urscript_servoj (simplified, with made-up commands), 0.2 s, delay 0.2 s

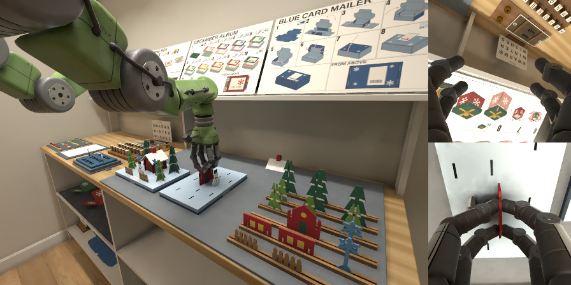R joints -19 17 28 47 145 111 72, 553 -25 81, 0 2 -100, -1 100 2, 0, tips 19 -5 145, 18 7 146, -18 6 146, -18 -6 146. L joints 23 13 28 95 40 -118 -39, 609 425 345, 59 25 -77, -52 84 -12, 85, tips 18 50 147, 18 -51 146, -18 -51 146, -18 51 146. Torso joints 830. Base. Camera 85 -446 348, 75 61 -27, 62 -78 -5
right: servoj([-0.3376, 0.2984, 0.4803, 0.8196, 2.5307, 1.9429, 1.2636])
right: rq_move(255)
right: set_thumb([0.019, -0.005, 0.145])
right: set_index([0.018, 0.007, 0.146])
right: set_middle([-0.018, 0.006, 0.146])
right: set_ring([-0.018, -0.006, 0.146])
left: servoj([0.4036, 0.2206, 0.4811, 1.6660, 0.6903, -2.0593, -0.6853])
left: rq_move(83)
left: set_thumb([0.018, 0.050, 0.147])
left: set_index([0.018, -0.051, 0.146])
left: set_middle([-0.018, -0.051, 0.146])
left: set_ring([-0.018, 0.051, 0.146])
set_torso([0.830])
set_base([0.000, 0.000, 0.0000])

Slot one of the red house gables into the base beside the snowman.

right: servoj([-0.3339, 0.3044, 0.4642, 0.8156, 2.5478, 1.9193, 1.2717])
right: set_thumb([0.019, -0.001, 0.143])
right: set_index([0.018, 0.001, 0.143])
right: set_middle([-0.018, 0.000, 0.143])
right: set_ring([-0.018, 0.001, 0.143])
left: servoj([0.4032, 0.2222, 0.4799, 1.6640, 0.6890, -2.0576, -0.6861])
left: rq_move(84)
